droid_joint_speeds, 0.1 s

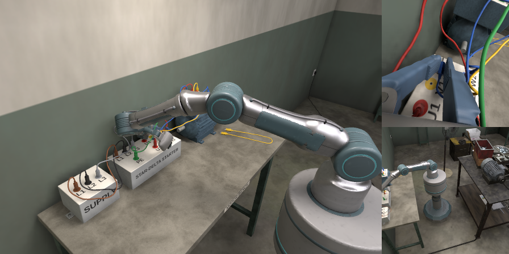R joints -41 69 49 -55 85 -58, 690 304 109, 39 -74 -55, -89 -45 -2, 11. Torso joints 179. Base. Camera -196 765 731, 70 -50 -52, -56 -83 4

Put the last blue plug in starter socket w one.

[0.04, -0.10, 0.08, 0.13, -0.11, -0.02, 1.00, 0.000, 0.000, 0.000, 0.00]
